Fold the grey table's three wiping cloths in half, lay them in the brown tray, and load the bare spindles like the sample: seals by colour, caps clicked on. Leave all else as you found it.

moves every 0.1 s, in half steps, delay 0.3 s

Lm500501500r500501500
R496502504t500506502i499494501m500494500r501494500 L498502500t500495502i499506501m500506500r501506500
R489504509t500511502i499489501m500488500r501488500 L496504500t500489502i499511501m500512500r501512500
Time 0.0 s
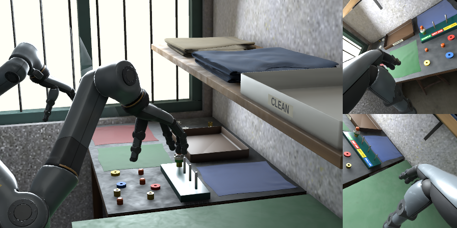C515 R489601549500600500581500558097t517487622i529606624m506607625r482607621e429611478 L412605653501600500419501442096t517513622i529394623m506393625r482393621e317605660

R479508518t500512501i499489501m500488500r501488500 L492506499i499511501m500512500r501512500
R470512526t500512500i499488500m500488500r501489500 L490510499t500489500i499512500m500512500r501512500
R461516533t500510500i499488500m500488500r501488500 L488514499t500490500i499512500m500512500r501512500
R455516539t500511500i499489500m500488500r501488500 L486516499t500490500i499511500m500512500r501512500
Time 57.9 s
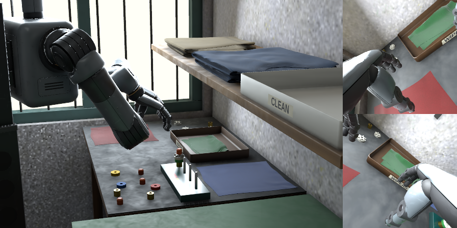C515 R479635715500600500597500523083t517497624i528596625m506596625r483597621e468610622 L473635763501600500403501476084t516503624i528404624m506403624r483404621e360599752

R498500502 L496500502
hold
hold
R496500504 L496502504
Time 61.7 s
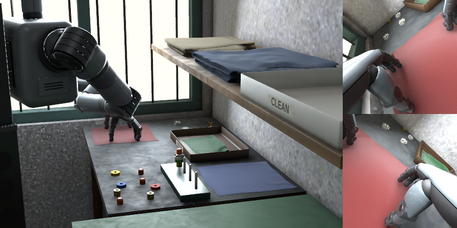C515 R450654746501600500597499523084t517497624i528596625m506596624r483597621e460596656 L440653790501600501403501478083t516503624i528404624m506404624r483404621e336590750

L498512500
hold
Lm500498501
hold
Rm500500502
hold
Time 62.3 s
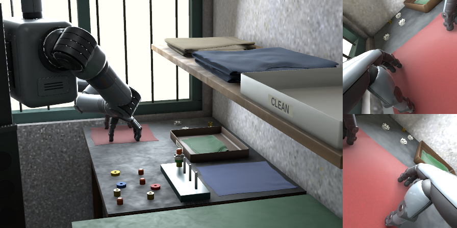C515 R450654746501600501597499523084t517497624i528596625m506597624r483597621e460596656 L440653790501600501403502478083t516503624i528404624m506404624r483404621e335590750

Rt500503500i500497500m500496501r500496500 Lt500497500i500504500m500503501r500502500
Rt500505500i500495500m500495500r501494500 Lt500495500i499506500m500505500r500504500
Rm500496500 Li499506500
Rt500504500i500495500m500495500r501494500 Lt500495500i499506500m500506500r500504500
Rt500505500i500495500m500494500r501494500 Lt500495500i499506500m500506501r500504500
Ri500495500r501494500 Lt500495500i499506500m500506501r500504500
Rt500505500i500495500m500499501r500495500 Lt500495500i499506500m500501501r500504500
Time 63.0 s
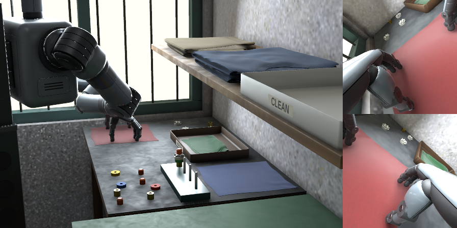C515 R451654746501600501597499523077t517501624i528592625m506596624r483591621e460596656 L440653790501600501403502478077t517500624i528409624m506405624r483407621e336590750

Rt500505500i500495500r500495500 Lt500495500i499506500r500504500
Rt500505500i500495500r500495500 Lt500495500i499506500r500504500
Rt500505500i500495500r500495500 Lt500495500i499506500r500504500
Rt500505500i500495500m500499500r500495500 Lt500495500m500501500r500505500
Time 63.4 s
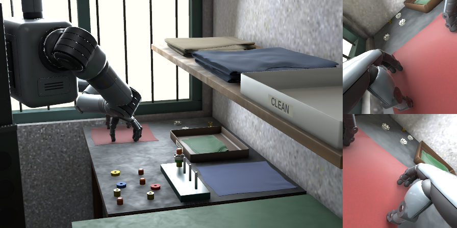C515 R451654746501600501597499523070t517505624i527586625m506595624r484584621e460596656 L441653790501600501403501478069t516495623i527415624m506406624r484412621e336590750

R500510500i500495500r500495500 L498514500t500495500i500505500r500505500
Rt500505500i500495500r500495500 Lt500495500i500505500r500505500
Rr500495500 L496512500t501495500r500505500
Rr500495500 Lt501495500r500505500
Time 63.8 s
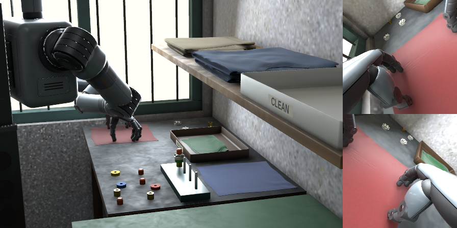C515 R450654746501600501597499523064t517509624i527581625m506596624r485579621e460596656 L440653790501600501403501478064t516493623i527419624m506405624r484416621e336590750

Rt500505500i500499500m500499501r500495500 Lt500495500i500501500r500505500
Rr500496500 Lt500495500r500506500
Rr500496500 Lt500495500r500506500
Rt500504500r500496500 Li500501500r501506500
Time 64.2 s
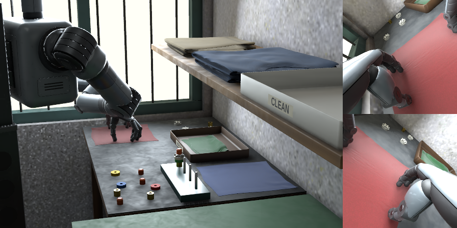C515 R451654746501600501597499523062t517510624i527580625m506596624r485572621e460596656 L440653790501600501403501478061t517490623i527419625m506405624r485423621e336590750

Rt500504500r500496500 L498514500t500495500r501506500
Rt500505500r500496500 Li500501500r501506500
Rr500496500 L498512500r501506500
Rm500499500r500496500 Lr501506500
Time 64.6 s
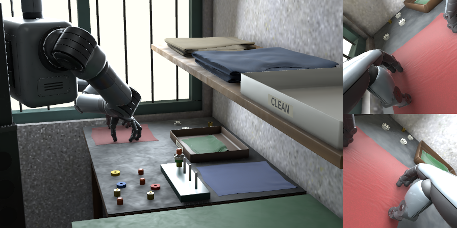C515 R450654746501600501597499523060t517512624i527581625m506597624r486568621e460596656 L440653790501600501403501477061t516488623i527418625m506404624r485429621e336590750

Rt500505500r500496500 Lt501482498i499510500m500506501r498483500
Rr500496500 Lt503464491i498521497m500513500
Rr500496500 Lt505451482i498530493m500519499r499484499
Rr500495500 Lt505462482i498529491m500520497r500500499
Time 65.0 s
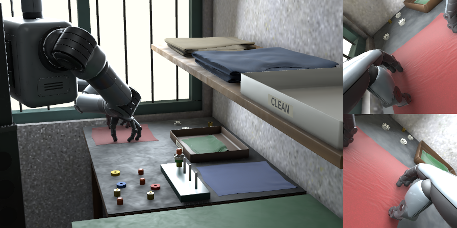C515 R450654746501600501597499523060t517513624i527581625m506597624r486562621e460596656 L440653790501600501403501477060t516487623i527418624m506404624r486437621e336590750

R502508500t500505500m500499501r500495500 L494512500t503478488i498519493m500521497r501508500
Rt500501500r500498501 L494512500t502486494i499517495m500517498r501511500
R500502502500500500500t501519497i499490499m500493501r498526500 L500502502500500500500t498523511i501492504m500496502r500501500
Rt503537489i498479496m500487500 Lt499518510i500496503r500504500
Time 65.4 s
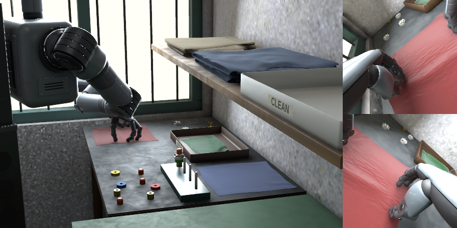C515 R450654746500600501597500523059t517514624i527581625m506597624r487557621e460596656 L441654790501600501403501478000t519447613i525440621m506420623r485421621e336590750

Rt506548480i498472493m500481499r498520499 Lt499514508i500498502r500506500
R500502500t505537481i498476492m500480497r500502499 Lr500505500
Rt503520490i499483494m500483497r501492500 Lt500500501i500501501m500497501r501506500
Rt503515493i499482494m500488498r501490500 Lt500499501i500502501r501506500
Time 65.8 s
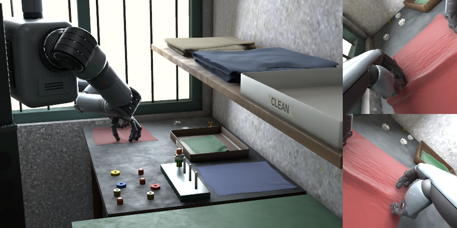C515 R450654746501600501597499523023t518539619i525566623m506590624r485578621e460596656 L440653790501600501403501478014t517462622i525440623m506423623r485428621e336590750

Rt503516492i498480493m500492499r501491500 L502506500t500498501i500503501
Rt498478510i501507503m500504503r500499500 Li500504500r501506500
Rt499484509i500502502m500501503r500496500 Lt500495500i500505500r501506500
Rt499485508i500501502m500500503r500495500 Lt500494499i499506500r501506500
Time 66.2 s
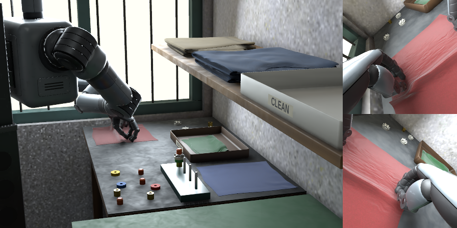C515 R450654746500600501597499523000t518554614i525559622m506571622r485573621e460596656 L440653790501600501403501478015t517462623i525441624m506420624r486435621e336590750

Rt500496503 Lt500493499r501506499
Rt500502501i500496500m500495500r500495500 Lt500493499i499506499r501506499
Rt500504500i500495500m500494500r500495500 Lt502484494i499509496m500504499r500496500
Rt500504500i500495500m500494500r500495500 L498508500t505467483i498519491m500511498
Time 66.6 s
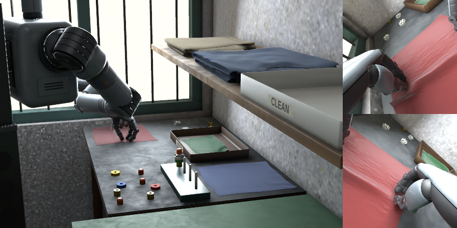C515 R450654746501600501597499523012t517538623i525561625m506570625r486566621e460596656 L441653790501600501403501478011t517460625i524447625m506419624r487443621e336590750

Rt500504500i500495500m500494500r500495500 Lt509453469i498527484m500516496r500495500
R500502500t500504500i499494500m500494499r500495500 L498504502t510456470i498528484
R498492500t500505500i499494500m500498499r500495500 L498496500t511468477
R496484500500500500500i499493499r500495500e510488507 L500482500500500498500t504518509i501492504m500499503r500502500
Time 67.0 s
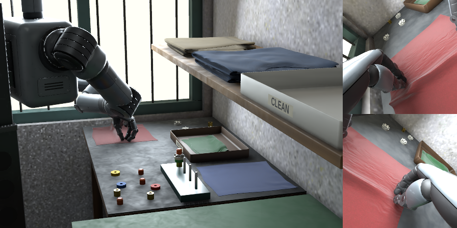C515 R450654746501600501597499523005t517541624i524556625m506567625r486561621e460596656 L441653790501600501403501478002t515454623i524449625m506423624r486442621e336590750

R498486500500500498500t502517493i499488495m500495498r501494500 Lt505517509i501493504m500501502r500505500
R502494500t506534482i498479490m500488496 L500494500m500502502
Rt510547468i498470483m500484494 Li500498501m500504500r500505500
R500500500t510542471r500498500 L500500500t504514503i501492501m500510500r500499500
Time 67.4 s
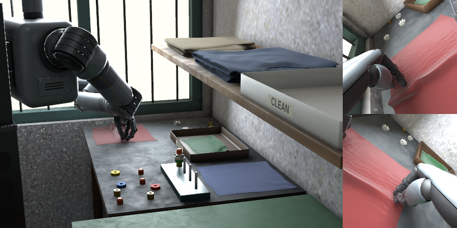C515 R450652746501600501597499523000t516542625i524552626m506563624r487554621e462594657 L441651790502600501403502478000t512441618i523456622m506429624r486442621e335589750

Rt509529482i499481491m500496498r500506501 Lt502522504i501484501m500508500r499492500
Rt503491501i501516503m500513501r498523503e506492504 L500498498t501525503i502479501m500499500
R500498500t499456505i504541504m500532501r496541501 Lt500529503i502475503m500491500r499488500
R500496502t500450504i504544503m500529502r497534500e510486507 L500498500t503524501i502477501m500485500r499487500
